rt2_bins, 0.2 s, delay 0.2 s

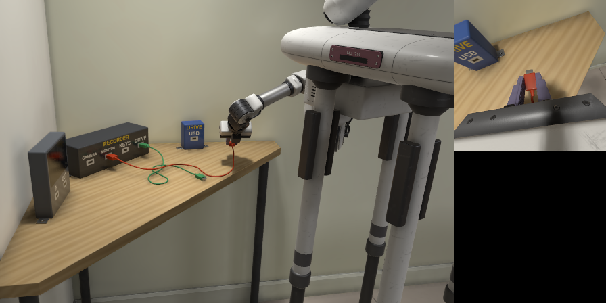R 669 39 64, 64 -29 -71, -42 -91 0, 22. Base. Camera -597 885 559, 79 -52 -33, -53 -84 4

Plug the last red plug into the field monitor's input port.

0 127 167 131 130 137 152 255 128 128 128
